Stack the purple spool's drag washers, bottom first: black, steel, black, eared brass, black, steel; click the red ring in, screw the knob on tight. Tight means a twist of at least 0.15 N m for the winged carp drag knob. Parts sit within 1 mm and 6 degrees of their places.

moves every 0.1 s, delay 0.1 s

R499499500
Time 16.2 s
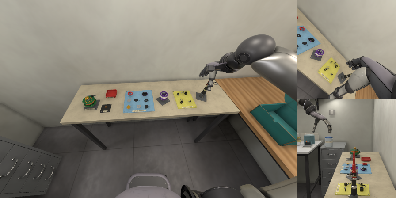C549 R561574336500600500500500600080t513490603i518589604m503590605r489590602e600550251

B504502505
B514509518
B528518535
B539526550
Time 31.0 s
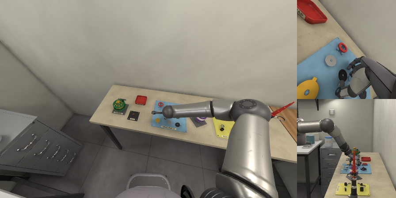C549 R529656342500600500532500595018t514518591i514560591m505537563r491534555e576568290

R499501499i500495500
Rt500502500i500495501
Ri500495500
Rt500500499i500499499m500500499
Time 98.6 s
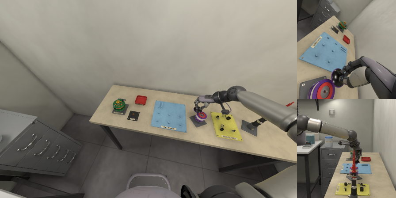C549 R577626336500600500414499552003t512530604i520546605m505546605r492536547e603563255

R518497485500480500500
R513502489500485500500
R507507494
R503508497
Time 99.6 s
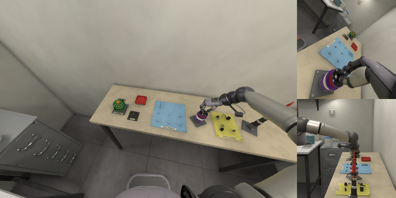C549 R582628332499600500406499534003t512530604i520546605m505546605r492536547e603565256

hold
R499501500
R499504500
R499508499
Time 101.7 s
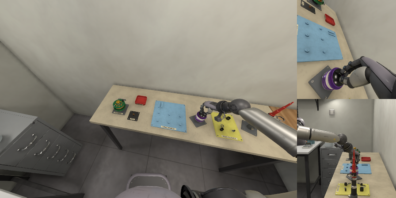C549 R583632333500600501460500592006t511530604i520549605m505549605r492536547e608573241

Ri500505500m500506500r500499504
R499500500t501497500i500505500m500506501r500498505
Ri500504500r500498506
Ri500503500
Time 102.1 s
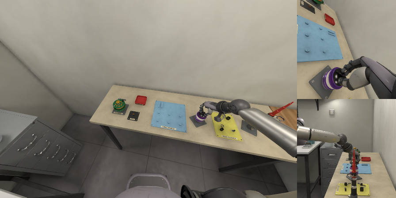C549 R583633332500600500460500592016t512525604i520554605m505554605r492534552e608573241

Ri501500500r500500503
R500499500i500499500
R498499500500498500500t501497500i500501500m500504500
R492499501500494500500
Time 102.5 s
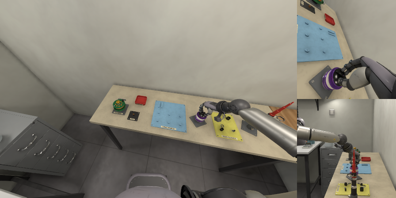C549 R583633332500600500460500592018t512525604i520554605m505556605r492534555e608572241

R485499502500488500500t500495500i500505500m500505500
R480500507500485500500t500496500m500502500
R480500512500483500500t500494500i500506500m500503500
R484500517500483500500
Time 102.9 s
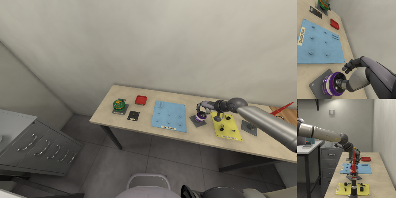C549 R578633334500600500447500585030t512517605i520559605m505560605r492534555e606566247

R489500520501483500500t501497500i500505500m500504500
R497500521501483500500
R504501518501482501500t498500500i500504500m500504500
R511501511501482501500
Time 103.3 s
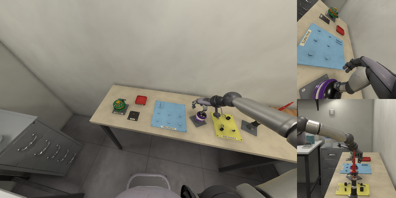C549 R576633340500600500431500573040t517512605i520564605m505564605r492534555e603564256

R515501502501482501500t495501499
R516500492500482500500t495499499
R513500483500484500500
R507500479500488500500t496496500
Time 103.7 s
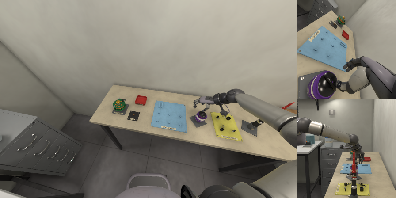C549 R581633338499600500417499556038t511515604i520566605m505566605r492534555e603566258

R500500477500492500500t499496501
R492500479t500496501
R485500483t502496501
R480499491t504497501
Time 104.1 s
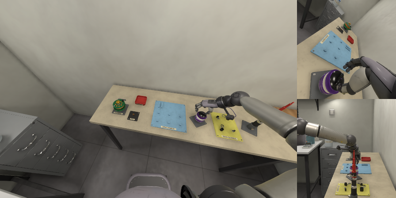C549 R578633332500600501414499551043t508510604i520566605m505566605r492534555e605568252

R478499499t505499500
R480499507t506501500
R484500514t505503500
R491500519t503505500
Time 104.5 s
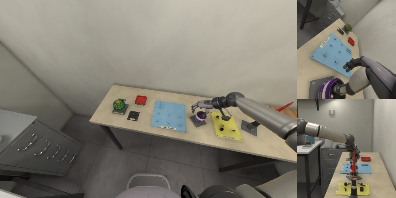C549 R573633334500600500414500551046t514507605i520566605m505566605r492534555e604567254

R499500521t501507500
R507500519t499508500
R514500515t497507500
R519500507t496504500
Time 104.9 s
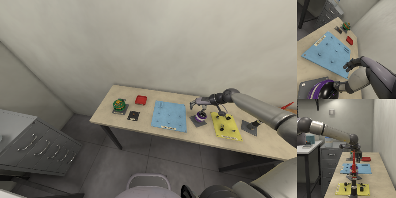C549 R574633340499600500414499551038t517515605i520566605m505566605r492534555e601565260

R520500499t495501500
R518500490
R513500484t496496500
R506500480t498494500
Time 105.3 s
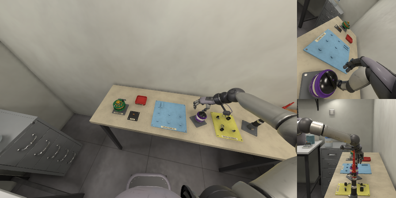C549 R580633338499600501414499551035t511519604i520566605m505566605r492534555e602566258

R498500479t499493500
R490500481t501493500
R483500486t503494501
R479499493t504496501
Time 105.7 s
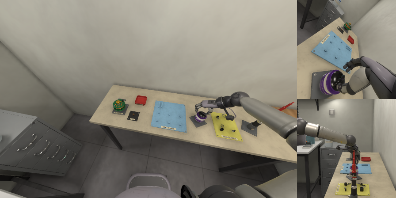C549 R579633332499600501414499551042t508511604i520566605m505566605r492534555e605568252

R478499501t505499501
R481499510t505502500
R486500516t504504500
R493500520t503506500
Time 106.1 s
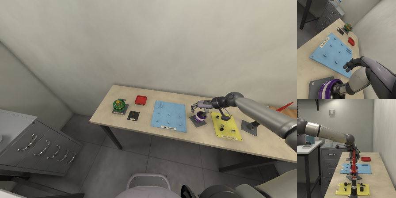C549 R573633334500600500414500551047t515506605i520566605m505566605r492534555e604566255

R501500521t500507500
R510500518t498507500
R516500513t497506499
R520500504t495504499
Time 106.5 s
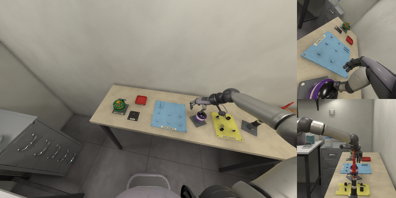C549 R575633340500600500414499551038t516515604i520566605m505566605r492534555e601565261

R520500496t495501500
R517500488t496498500e507508486
R511500483t497495501
R503500479t498494501
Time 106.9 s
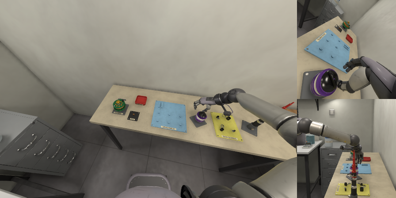C549 R581633338499600501414499551035t511518604i520566605m505566605r492534555e603567257

R495500479t500493501
R487500482t501493500
R482500488t503494500
R478499496t505497500
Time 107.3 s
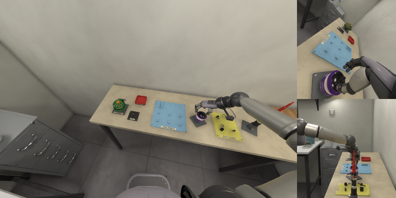C549 R578633332500600501414499551043t508510604i520566605m505566605r492534555e605569252

R478499504
R482499512t505502500
R488499518t504504500
R497500521t502506500
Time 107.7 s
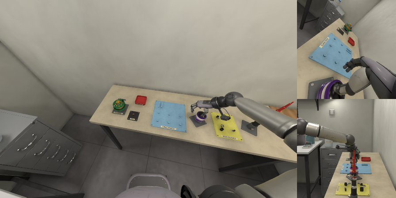C549 R572633335500600500414500551046t516507604i520566605m505566605r492534555e604567255

R504500520t500507500
R512500516t498507500
R517500510t496505500
R520500502t495502500
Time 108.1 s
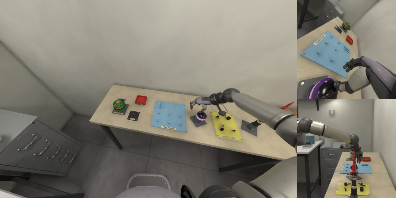C549 R575633340499600500414499551038t516515604i520566605m505566605r492534555e601566261

R519500493t495500500
R514500486t496497500
R507500481t497495501
R499500481t499494501
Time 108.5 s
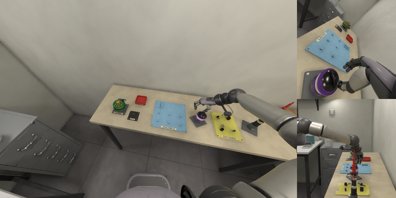C549 R581633337499600501414499551036t510518604i520566605m505566605r492534555e603567257

R492500482t500493501
R486500487t502494501
R484500492t504495500
Rt506497500
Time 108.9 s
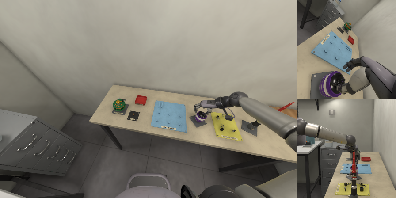C549 R578634333500600501414499551044t507510605i520566605m505566605r492534555e604568253

Rt507500500
Rt506503500
Rt505505500
R498499500t504506500
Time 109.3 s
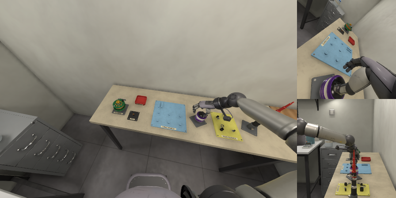C549 R576634332499600500414499551046t513508605i520566605m505566605r492534555e605568252

Rt503506500
Rt501506500
Rt500506500
Rt500506500
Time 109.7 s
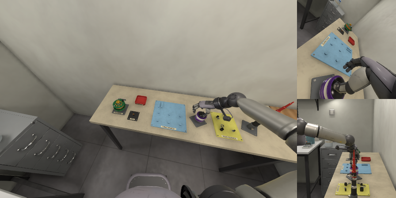C549 R576634332499600500414499551043t515510605i520566605m505566605r492534555e605568253

Rt499506499
R501499501t498502500i500495500m500495500
R507499503t498500500i500488500m500488500
R513498504i500488500m500488500
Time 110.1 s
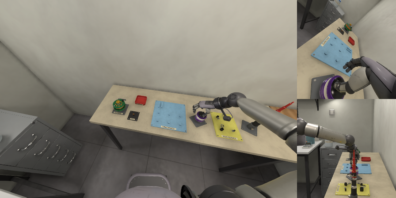C549 R577633333499600500414499551037t515512605i520562605m505562606r492534555e605568253

R513499503t498508499i499500500m500499499
R510499500t501530492i499492497m500492495r500500498
R505499499t504547480i498482493m499483491
R503499498t499497501i500497500m500497501r500500501
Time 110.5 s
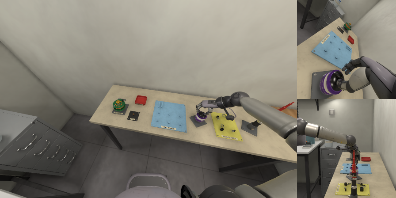C549 R581634333500600500414500551010t514527602i519550603m505550601r492534554e604568253

R500498499t500503500i500503501m500503502r500500501
R498498500t502519492i499496499m500499500r500500499
R501499499t505538476i498484492m499486491
R502499498t505536478i498484493r500500498
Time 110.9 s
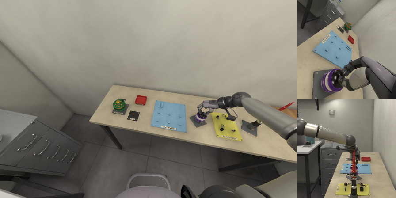C549 R582633332500600500414500551001t514532602i519546602m504545600r492534553e605569252

R500499499t504531481i498486494m500488495r500500498
R500500500500505500500t503522489i497491497m501490497r500500498
R501501499500521499500t502515494i499495499m501494499r500500498
R501503499499539499500t501507498i500499500m501497499r500500498
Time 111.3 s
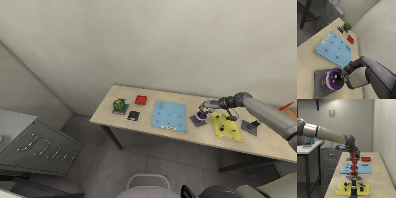C549 R583632332500600501418499557000t514537600i518544602m506547603r492534551e606569250

R499503498499551500500t500498501i501503501m499500500r500500498
R499504499500556501500t499493503i501505502m500502501r500500498
R499503500501556501500m500502501r500501498
R499503500501556501500t500492502i501503501m500502501r500501499
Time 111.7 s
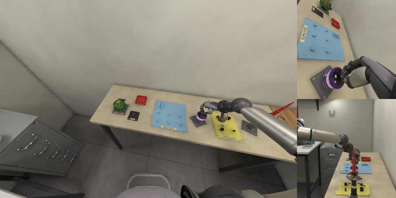C549 R583633332500600500463501593002t513534602i519549604m505550604r492534549e608576240

R499502500501558500500t500494501i500502500m500501501r500501500
R499501500501561500500t500496501r500500502e498484516
R499500500501563500500t499496501i500503501m500503501r500499507e494473530
R499500500501564500500m500503501r500498506
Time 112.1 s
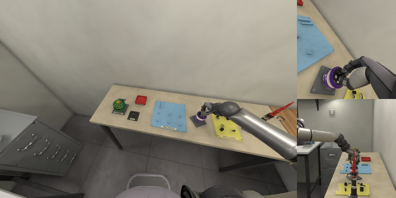C549 R583633332500600499529501596011t513528604i519551605m505553605r492534551e608573243

R499500500501564499500t500498501r500499505
R499500500500564499500
R500500499500565499500e472475557
R500501498500565499500m499495499
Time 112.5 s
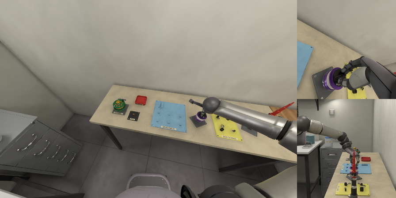C549 R583633332500600500585500552018t510524605i520553605m507558607r492533556e601561260

R500501497500565499500m498493499
R499501496499565500500t504502499m498492498
R498501496499555500500m497491498e476504534
R497501496499536500500t507504499m497491497e485505521
